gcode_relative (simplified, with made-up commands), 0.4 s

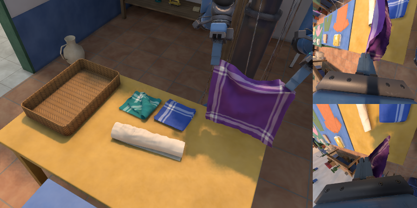R 459 -61 322, 62 23 -75, -77 0 -64, 2. L 458 188 321, 60 -34 -72, -77 0 -64, 2. Base. Camera 1152 73 810, -61 -32 -72, -48 88 2

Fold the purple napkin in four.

T1 G91 G1 X-2.7 Y-1.3 Z-1.3 A0.0 B0.0 C0.0 S0.0
T2 G91 G1 X-3.4 Y-0.6 Z-1.3 A0.0 B0.0 C0.0 S1.3
